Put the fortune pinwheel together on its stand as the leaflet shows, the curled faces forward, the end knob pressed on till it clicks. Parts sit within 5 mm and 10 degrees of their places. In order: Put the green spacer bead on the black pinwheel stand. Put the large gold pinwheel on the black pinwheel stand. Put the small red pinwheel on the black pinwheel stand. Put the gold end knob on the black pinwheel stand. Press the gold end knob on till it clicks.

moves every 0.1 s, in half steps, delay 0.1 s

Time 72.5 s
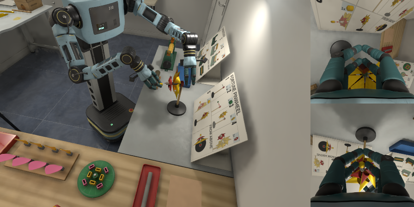C546 R511643424566575495496510599000t519495630i519508630m481513631r481484631e408638434 L555637426509579439485441421000t519506630i519493630m481493630r481507630e521606530

R509490505
R510494503
R511496502i500497498
R511496502499500497500
R511496502
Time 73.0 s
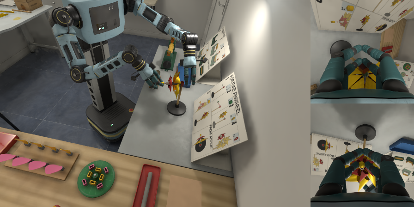C546 R513642424566575495496510599000t519495630i519508630m481513631r481484631e410637434 L555637426509579439485441421000t519506630i519493630m481493630r481507630e521606530

R510498503i500497499
R508498502
hold
hold
hold
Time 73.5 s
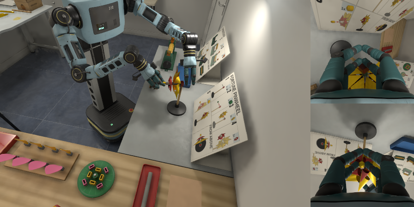C546 R515641424567574495496510599000t519495630i519508630m481513631r481484631e411637435 L555637426509579439485441421000t519506630i519493630m481493630r481507630e521606530

hold
Li500504499
hold
hold
hold
